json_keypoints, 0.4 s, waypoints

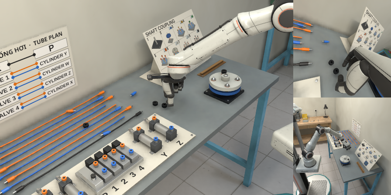R 617 375 34, 0 0 -100, 92 -40 0, 20, tips 24 37 155, 24 96 156, 9 62 105, -14 57 93, -30 55 85. Base. Camera -411 1036 880, 73 -39 -56, -50 -87 -4
{"arm": {"points": [616.7, 374.5, 154.5, 598.3, 383.3, 34.5, 635.3, 367.0, 34.5], "thumb": [23.8, 37.0, 154.8], "index": [24.0, 95.9, 156.5], "middle": [8.6, 61.5, 105.1], "ring": [-13.8, 57.4, 93.4], "little": [-30.2, 55.3, 84.7]}, "base": [0.0, 0.0, 0.000]}

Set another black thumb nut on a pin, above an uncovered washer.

{"arm": {"points": [624.8, 382.7, 131.4, 606.4, 391.5, 11.4, 643.3, 375.4, 11.4], "thumb": [23.8, 36.9, 154.7], "index": [24.0, 95.9, 156.4], "middle": [8.3, 61.6, 104.9], "ring": [-13.9, 57.2, 93.3], "little": [-29.9, 55.4, 84.3]}, "base": [0.1, 0.1, 0.000]}
